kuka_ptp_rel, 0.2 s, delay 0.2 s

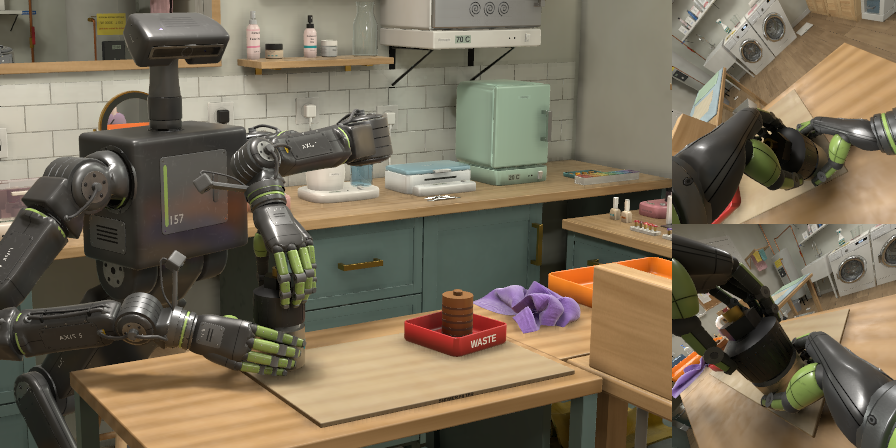R joints 3 51 -17 120 70 -25 53, 457 -148 47, 16 92 -37, 99 -14 8, 75, tips 22 5 125, 22 97 127, 6 93 125, -12 91 121, -28 93 108. L joints 102 -1 -92 91 66 -77 77, 457 -150 129, 0 -1 -100, -94 33 0, 73, tips 15 -3 125, 21 -91 125, 4 -92 125, -13 -88 121, -28 -89 109. Torso joints 365. Base. Camera 1670 -1364 600, -65 73 -21, 75 67 0

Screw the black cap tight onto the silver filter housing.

R: PTP_REL {A1 -0.06, A2 0.09, A3 -0.01, A4 -0.06, A5 0.25, A6 0.15, A7 -0.21}
R: GRIP(60.4)
L: PTP_REL {A1 -1.02, A2 1.82, A3 0.64, A4 -1.29, A5 5.52, A6 5.35, A7 -14.76}
L: GRIP(58.4)
